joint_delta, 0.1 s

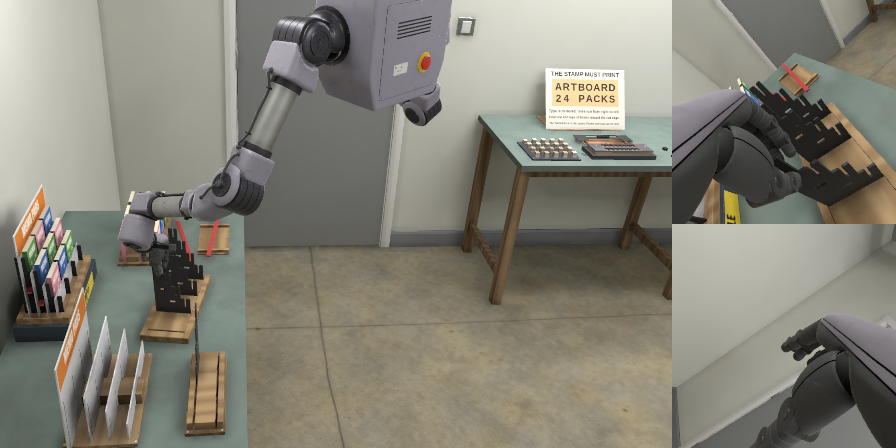R joints 9 26 132 11 -69 0, 537 -354 622, 55 -21 -80, 83 24 51, 96, tips 15 -12 123, 26 105 124, 5 106 125, -16 106 122, -40 102 103. L joints -8 34 74 83 -53 -83, 353 415 166, 8 -7 -99, -65 75 -11, 16, tips 15 -31 124, 22 -62 126, 5 -62 125, -12 -63 122, -32 -64 110. Torso joints 790. Base. Camera -964 1237 1189, 57 -66 -50, -73 -68 6

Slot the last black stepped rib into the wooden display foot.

R500500500499500500500t500500500i500500500r500500500 L484515536501503528501t500500500i500500500m500500500r500501500l500500500 B500500500
